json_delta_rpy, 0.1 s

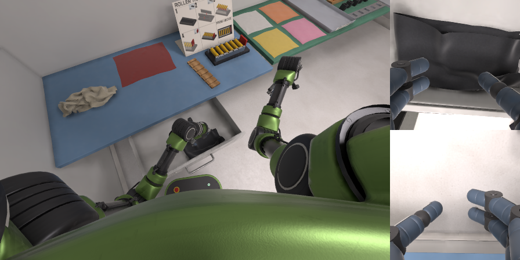R 565 -546 863, 0 0 -100, -45 89 0, 28, tips 0 -23 146, 12 22 147, -12 22 147. L 365 -78 798, 2 -5 -100, 40 -91 5, 55, tips 0 35 145, 12 -37 146, -12 -37 146. Base. Head -9 66. Camera 92 -11 1544, 40 -6 -91, -15 -99 0

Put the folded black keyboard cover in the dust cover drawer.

{"left": {"position": {"x": 2.6, "y": -5.3, "z": -2.4}, "rotation": {"roll": -0.7, "pitch": -0.6, "yaw": 0.0}, "grip": 0.42, "thumb": {"thumb_x": 0.0, "thumb_y": -2.7, "thumb_z": -0.3}}}
